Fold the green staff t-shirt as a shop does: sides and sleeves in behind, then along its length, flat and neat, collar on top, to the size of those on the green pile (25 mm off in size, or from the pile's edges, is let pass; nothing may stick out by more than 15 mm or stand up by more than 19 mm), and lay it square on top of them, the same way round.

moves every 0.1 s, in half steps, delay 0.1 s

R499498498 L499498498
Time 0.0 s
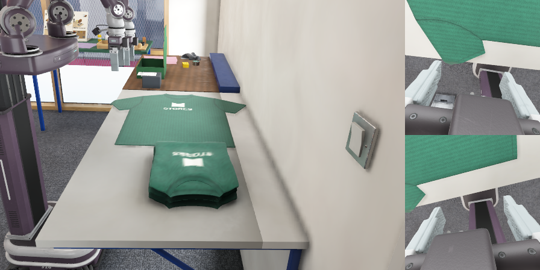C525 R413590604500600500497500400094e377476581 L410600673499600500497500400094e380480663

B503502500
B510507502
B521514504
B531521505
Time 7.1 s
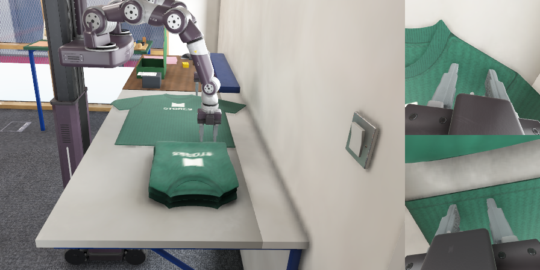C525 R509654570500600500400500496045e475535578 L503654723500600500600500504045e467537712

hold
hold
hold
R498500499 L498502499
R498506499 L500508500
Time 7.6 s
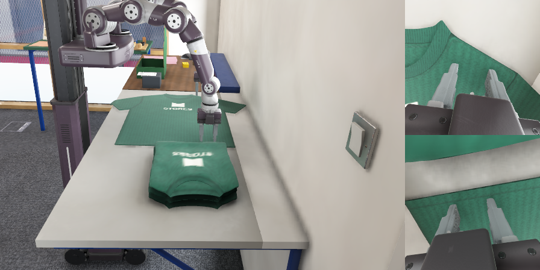C525 R509654570500600500400500496045e475535578 L503654723500600500600500504045e467537712

R500510500 L503512499
R500512500 L503514499
R500506500 L500510500
L500506500
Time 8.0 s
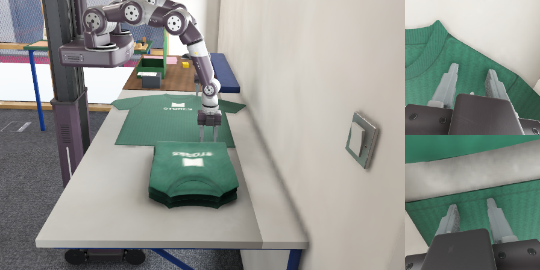C525 R509656570500600501400500496045e475538578 L504657723500600500600500504045e468541712

L500504500
R498500499 L498504499
R498502499 L496504501
L496504501
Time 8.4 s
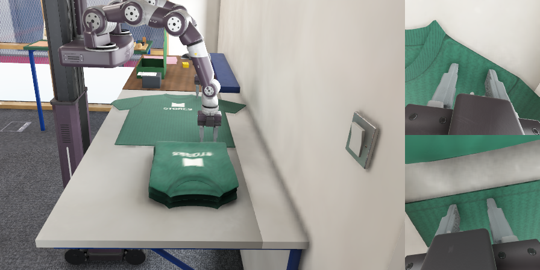C525 R509657570500600500400500496045e475538578 L504658723500600500600500504045e468542712

R499500502 L496504499
R499500502
R497502501
L497504501
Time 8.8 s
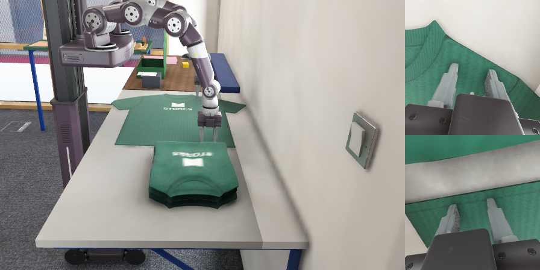C525 R509657570500600500400500496045e475539578 L504658723500600500600500504045e468542712

R498500499
R500500500
hold
hold
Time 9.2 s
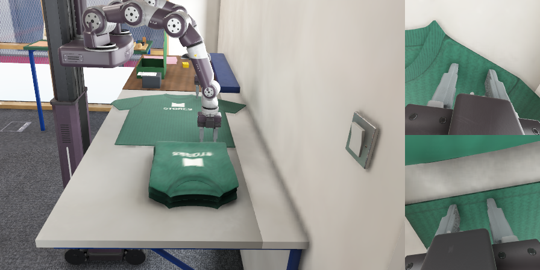C525 R509658570500600501400500496045e475539578 L504658723500600500600500504045e468542712

hold
R497500501
hold
R497502501
R500502500
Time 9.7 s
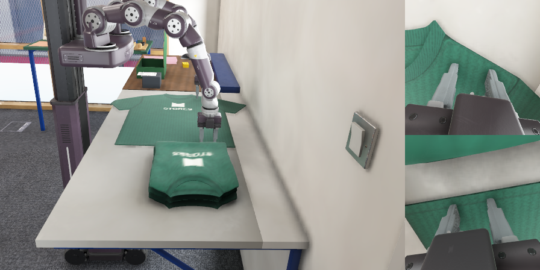C525 R509658570500600501400500496045e475540578 L504658723500600500600500504045e468542712

hold
R497502501
L496502499
hold
L497504501
R498502499
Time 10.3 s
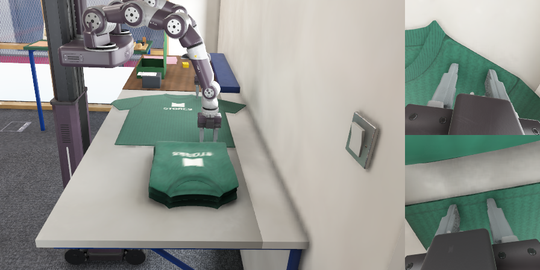C525 R509658570500600500400500496045e475540578 L504658723500600500600500504045e468542712

hold
hold
R497504501500500500490 L496504499500500500490
R497504501500500500490 L496504499500500500490
R497502501500500500490 L497504501500500500490
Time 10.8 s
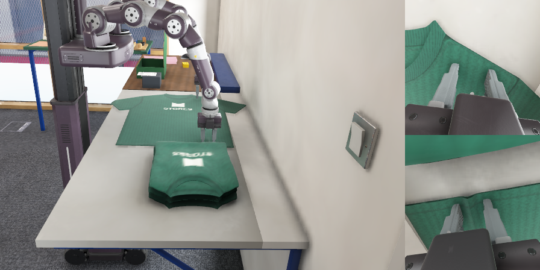C525 R509658570500600500400500496035e475540578 L504658723500600500600500504035e468542712

R497502501500500500490 L497504501500500500490
R497504501500500500490 L498502499500500500490
R500504500500500500490 L498504499500500500490
R498502499500500500490 L498504499500500500490
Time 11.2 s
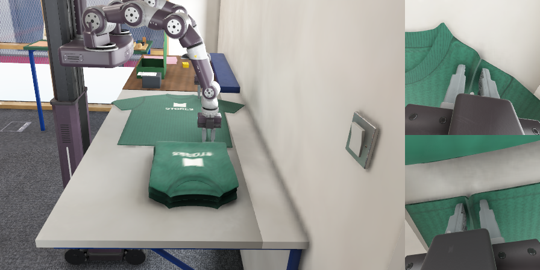C525 R509658570500600500400500496015e475540578 L504658723500600500600500504016e468542712

R497502501500500500492 L498502499500500500492
R497504501500500500493 L498502499500500500492
hold
L496504501
R497502501
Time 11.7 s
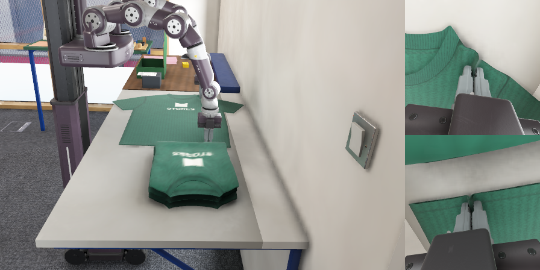C525 R509658570500600500400500496006e475540578 L504658723500600500600500504006e468542712

hold
hold
R497504501 L498502499
hold
L498504499
hold
R497502501
hold
R497504501
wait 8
L497502501
hold
hold
R497502501 L496504499
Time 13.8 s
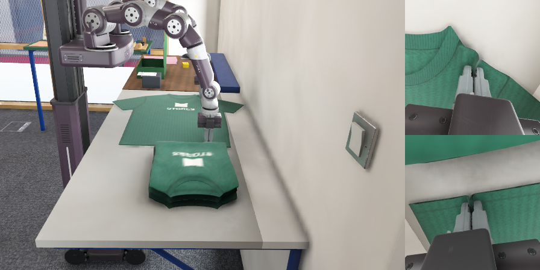C525 R509658570500600500400500496006e475540578 L504658723500600500600500504006e468542712

hold
hold
R498504499
hold
hold
hold
R497502501
hold
R497504501
hold
hold
hold
hold
hold
hold
hold
R497502501
hold
R497504501
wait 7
R497502501
hold
R497504501
hold
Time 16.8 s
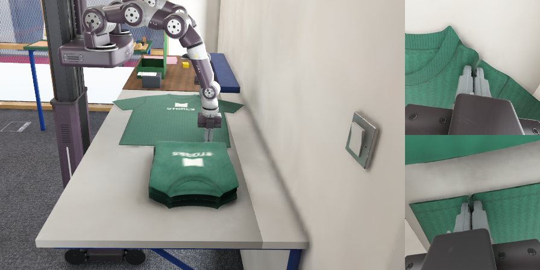C525 R509658570500600500400500496006e475540578 L504658723500600500600500504006e468542712

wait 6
R497502501 L498502499
R498496499 L497496501
R498490499 L497490501
R498482499 L497482501
R498474499 L496476499
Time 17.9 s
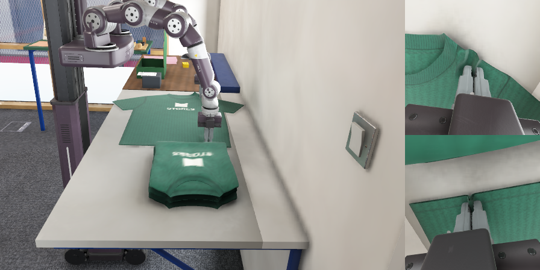C525 R509657570500600500400500496006e475538578 L504656723500600500600500504006e468540712

R498470499 L497470501
R498466499 L497468501
R498462499 L499462502
R499458497 L499458502
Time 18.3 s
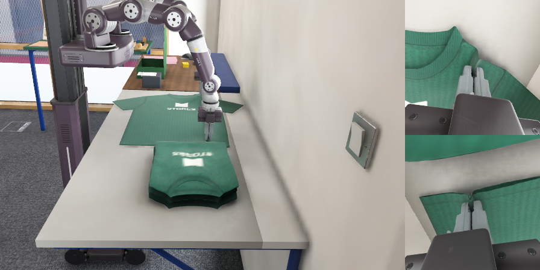C525 R510650570500600500400500496006e475532578 L504650723500600500600500504006e467534712

R499454497 L499454502
R498450499 L498452499
R498446499 L498448499
R498446499500500500500 L498446499501500498500
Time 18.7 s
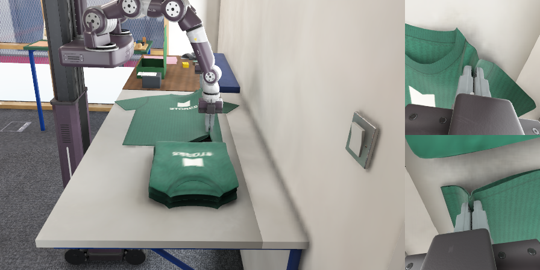C525 R510640569500600500400500496006e473523578 L504640723500600500600500504006e466525712

R500444500501500498500 L499444502
R500444500499500496500 L500444500501500496500
R500444500500500494500 L502444501500500494500
R502444501500500494500 L502444501500500494500
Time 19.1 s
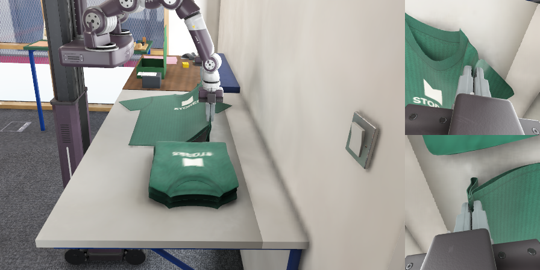C525 R510628569503600500400503496006e470512579 L505628723504600500600496504006e463515711

R503444499501500492500 L502444501500500494500
R502444501501500492500 L502446501499500491500
R502444501501500490500 L502446501499500489500
R502444501500500487495 L502444501500500487500
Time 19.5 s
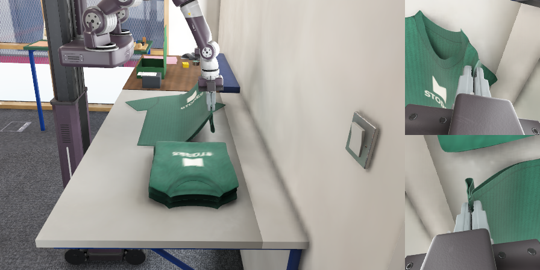C525 R511617569510599501401510497006e465502579 L505617723510600500599490504006e458505710

R503444499500500487500 L504442501500500487500
R504444499500500487500 L504442501500500487500
R504446499501500485500 L504446501501500485500
R502450501501500485500 L504450501501500485500
